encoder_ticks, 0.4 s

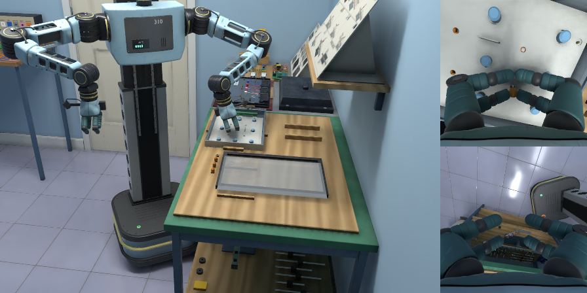R joints 84 76 -101 125 -102 78 65, 373 -290 110, -1 -1 -100, -97 26 0, 28, tips 19 -22 109, 19 22 109, -19 23 109, -19 -23 109. L joints 64 55 -94 115 -126 86 50, 402 257 33, 8 27 -96, 96 -26 1, 0, tips 19 9 106, 19 -7 104, -19 -12 108, -19 11 108. Torso joints 734. Base. Camera 1775 -388 777, -81 35 -47, 38 92 2
3002,2914,895,3469,892,2930,2790,28,19,-22,109,19,22,109,-19,23,109,-19,-23,109,2776,2677,978,3353,614,3024,2620,0,19,9,106,19,-7,104,-19,-12,108,-19,11,108,734,0,0,2048

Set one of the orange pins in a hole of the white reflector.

3002,2914,895,3470,891,2930,2791,29,19,-22,109,19,22,109,-19,23,109,-19,-23,109,2771,2676,975,3347,609,3018,2619,0,19,9,106,19,-7,104,-19,-6,104,-19,6,104,734,0,0,2048
